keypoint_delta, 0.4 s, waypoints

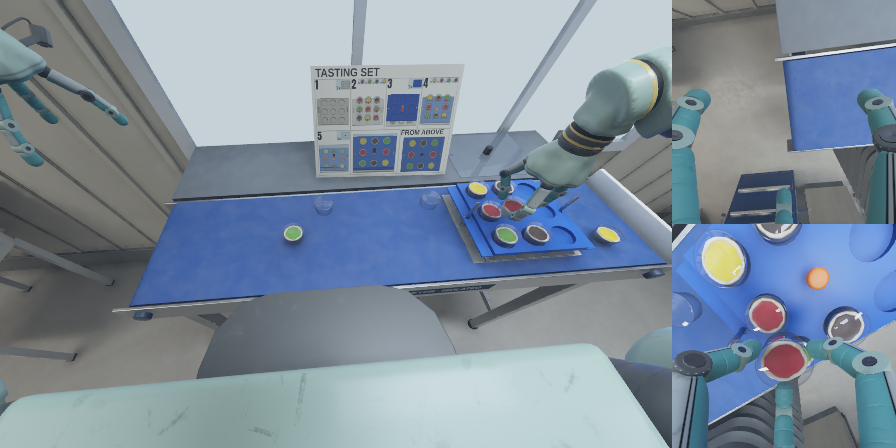R 398 376 322, -1 100 0, 47 0 -88, 48, tips 0 -32 146, 28 16 146, -28 16 146. L -495 236 384, 0 100 0, 89 0 47, 142, tips 0 82 147, 71 -41 147, -71 -41 147. Base. Camera 508, 0 81 58, 100 0 0

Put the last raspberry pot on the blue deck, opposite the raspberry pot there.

R612506537526500492478499508t500512496i486492495m514491495 L500500500
